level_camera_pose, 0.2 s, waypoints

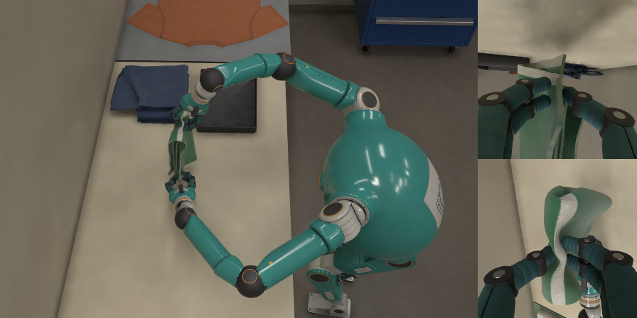R -190 1350 1110, -47 88 1, 88 47 0, 4, tips 0 -8 144, 12 12 146, -12 13 146. L -211 1565 1039, -18 37 91, -98 1 -20, 11, tips 0 13 146, 12 -15 146, -12 -15 146. Base. Camera 1651, 0 81 58, 100 0 0
R452837528453588501588547500004t500500500i500500500m500500500 L447891510482537591402501480011t500500500i500500500m500500500 B500500500

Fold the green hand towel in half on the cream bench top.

R452837527453588501588547500000t500514493i500488495m500489496 L447891510482537591402501480003t500495500i500504500m500504500
